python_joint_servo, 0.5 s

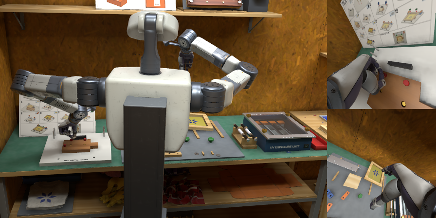R joints 91 33 -67 97 -119 94 -124, 612 -125 406, 0 0 -100, 100 0 0, 96, tips 15 -12 123, 21 106 124, 4 106 125, -13 107 122, -28 104 102. L joints 84 67 -121 105 36 -68 119, 490 445 53, 0 0 -100, -56 -83 0, 0, tips 18 -40 106, 19 -52 108, 6 -44 74, -10 -40 66, -21 -39 59. Torso joints 820. Base. Camera -1139 -86 869, 93 3 -36, 4 -100 4
right.servo_j([1.587, 0.582, -1.170, 1.693, -2.080, 1.648, -2.157])
right.gripper.move(0.096)
right.move_thumb(0.015, -0.012, 0.123)
right.move_index(0.021, 0.106, 0.124)
right.move_middle(0.004, 0.106, 0.125)
right.move_ring(-0.013, 0.107, 0.122)
right.move_little(-0.028, 0.104, 0.102)
left.servo_j([1.464, 1.170, -2.120, 1.839, 0.629, -1.185, 2.076])
left.gripper.move(0.000)
left.move_thumb(0.018, -0.040, 0.106)
left.move_index(0.019, -0.052, 0.108)
left.move_middle(0.006, -0.044, 0.074)
left.move_ring(-0.010, -0.040, 0.066)
left.move_little(-0.021, -0.039, 0.059)
torso.move(0.820)
base.move(0.000, 0.000, 0.000)

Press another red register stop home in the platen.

left.servo_j([1.451, 1.164, -2.121, 1.829, 0.620, -1.176, 2.087])
left.move_thumb(0.018, -0.042, 0.105)
left.move_index(0.020, -0.049, 0.107)
left.move_middle(0.006, -0.044, 0.069)
left.move_ring(-0.010, -0.041, 0.061)
left.move_little(-0.021, -0.039, 0.056)
